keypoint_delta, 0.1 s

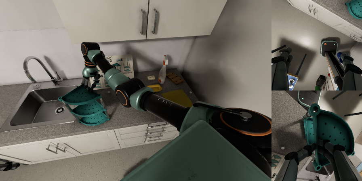R -276 485 452, -22 94 -26, -60 -34 -73, 0, tips 0 -9 143, 12 5 146, -12 5 146. L -470 435 12, 0 100 0, 85 0 53, 126, tips 0 75 145, 12 -74 147, -12 -74 147. Base. Head -32 48. Camera 784, 0 74 67, 100 0 0

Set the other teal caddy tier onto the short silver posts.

R502502502497498498497498498t500522488i500481489m500480489 L500500500 B500500500 E500500
